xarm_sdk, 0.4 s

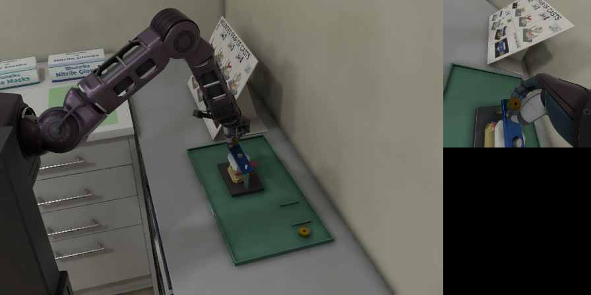R 349 -552 104, 0 -1 -100, 89 -46 0, 23, tips 12 21 104, 20 56 105, 5 56 105, -9 34 55, -18 33 50. Base. Camera -825 -430 903, 82 -6 -57, -9 -100 -3
arm.set_servo_cartesian([348.7, -551.9, 103.6, 180.0, 0.4, 62.6])
arm.set_gripper_position(239)
arm.move_thumb(12.4, 21.0, 104.0)
arm.move_index(20.1, 56.2, 105.4)
arm.move_middle(5.4, 56.4, 105.1)
arm.move_ring(-8.5, 34.0, 55.2)
arm.move_little(-18.3, 33.2, 49.7)
base.move(0.0, 0.0, 0.0)

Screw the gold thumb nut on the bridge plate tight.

arm.set_servo_cartesian([347.4, -552.2, 104.2, 179.9, 0.1, 43.1])
arm.set_gripper_position(62)
arm.move_thumb(14.5, 39.0, 100.0)
arm.move_index(19.1, 49.2, 103.4)
arm.move_middle(5.4, 48.4, 102.5)
arm.move_ring(-8.5, 34.0, 51.9)
arm.move_little(-16.8, 33.2, 46.3)
